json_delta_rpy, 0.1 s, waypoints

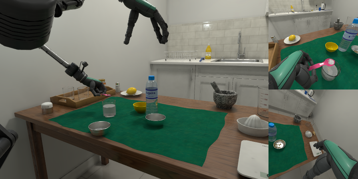R 551 64 390, 0 0 -100, 100 0 0, 96, tips 15 -12 123, 21 106 124, 4 106 125, -13 107 122, -28 104 102. L 414 519 99, 30 -45 -84, -80 -60 4, 4, tips 17 -33 106, 18 -60 108, 7 -44 71, -10 -41 63, -21 -40 57. Camera 387 -527 371, 20 95 -23, 98 -21 -3

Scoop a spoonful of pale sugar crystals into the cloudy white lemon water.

{"right": {"position": {"x": -0.2, "y": 0.3, "z": 0.3}, "rotation": {"roll": 0.0, "pitch": -0.1, "yaw": 0.0}}, "left": {"position": {"x": 0.0, "y": -0.3, "z": 0.0}, "rotation": {"roll": 0.1, "pitch": 0.2, "yaw": 0.1}, "grip": 0.02, "thumb": {"thumb_x": 0.1, "thumb_y": -1.3, "thumb_z": -0.5}, "index": {"index_x": 0.4, "index_y": 2.8, "index_z": -1.1}, "middle": {"middle_x": 0.0, "middle_y": 0.0, "middle_z": 0.1}, "ring": {"ring_x": -0.1, "ring_y": 0.0, "ring_z": -0.8}, "little": {"little_x": 0.3, "little_y": 0.0, "little_z": -0.5}}}
